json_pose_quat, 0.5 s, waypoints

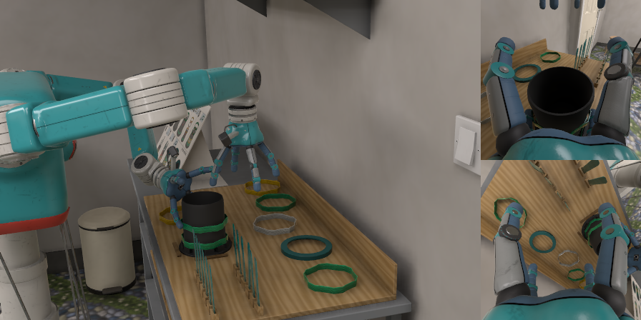R 495 -288 1057, 0 0 -100, 0 100 0, 126, tips 0 -73 123, 72 0 123, 0 72 123, -72 0 123. L 437 -115 961, 41 -90 -14, -61 -38 69, 126, tips 0 81 118, 81 0 119, 0 -84 117, -84 0 117. Base. Camera 60 -1533 1492, 31 91 -29, 94 -34 -4
{"right": {"position": [0.495, -0.288, 1.057], "rotation": [0.001, 0.000, -1.000, 0.000], "gripper": 0.126, "thumb": [0.000, -0.073, 0.123], "index": [0.072, 0.000, 0.123], "middle": [0.000, 0.072, 0.123], "ring": [-0.072, 0.000, 0.123]}, "left": {"position": [0.437, -0.115, 0.961], "rotation": [0.538, 0.741, -0.139, 0.377], "gripper": 0.126, "thumb": [0.000, 0.081, 0.118], "index": [0.081, 0.000, 0.119], "middle": [0.000, -0.084, 0.117], "ring": [-0.084, 0.000, 0.117]}, "base": [0.000, 0.000, 0.000]}

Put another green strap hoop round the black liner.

{"right": {"position": [0.494, -0.288, 1.057]}, "left": {"position": [0.437, -0.114, 0.930], "rotation": [0.538, 0.741, -0.138, 0.377], "index": [0.080, 0.000, 0.118], "middle": [0.000, -0.052, 0.127], "ring": [-0.051, 0.000, 0.127]}}
